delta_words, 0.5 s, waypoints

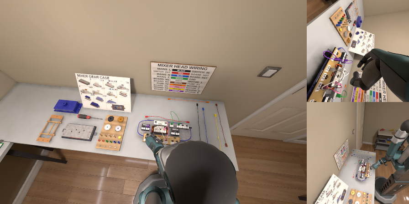R 17 723 205, 31 74 60, -85 -6 52, 9, tips 18 30 106, 18 64 108, 7 44 74. Base. Head 82 58. Camera 930, 0 85 53, 100 0 0

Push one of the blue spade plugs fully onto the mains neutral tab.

R right 4 up 28 away 3 tipnear 11 cw 18 tipleft 20 open 1t500499500i500499499m500500500 B500500500
